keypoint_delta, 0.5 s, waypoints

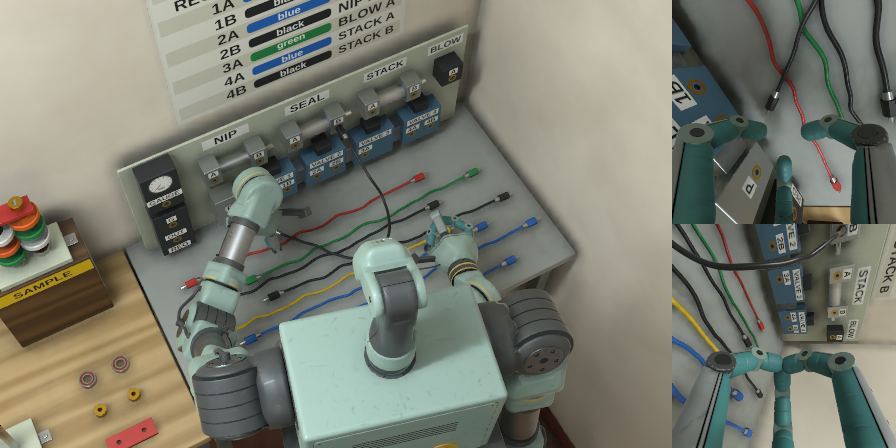R 200 1625 975, -21 28 94, 55 -76 35, 0, tips 0 -9 133, 5 2 132, -8 2 133. L -167 1688 986, -5 97 23, 51 22 -83, 41, tips 0 29 132, 25 -14 133, -25 -14 133. Base. Camera 1761, -1 86 51, 100 1 0

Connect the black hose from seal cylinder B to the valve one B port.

R500500500t500502498i499498499m502498498 L508524549504499458495515466t500501500i501500500m500500500 B500500500
